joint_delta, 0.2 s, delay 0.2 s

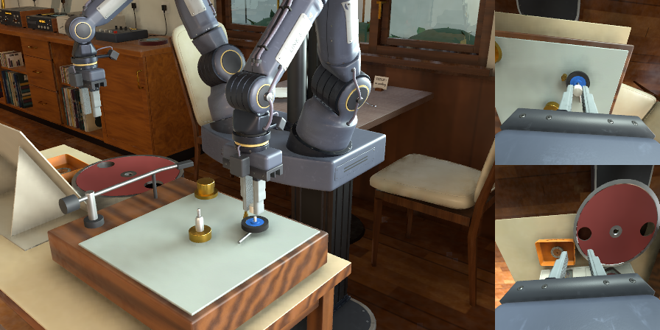R joints 13 12 -16 106 -17 55 -20, 370 -410 196, 0 1 -100, -2 100 1, 38. L joints -12 29 -21 107 -14 45 4, 439 256 140, 0 0 -100, -1 100 0, 17. Torso joints 524. Base. Camera 1108 873 593, -68 -64 -37, -68 74 -3

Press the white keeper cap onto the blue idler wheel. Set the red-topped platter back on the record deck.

R504501496496497498499500 L500500500500500500500483 B500500500
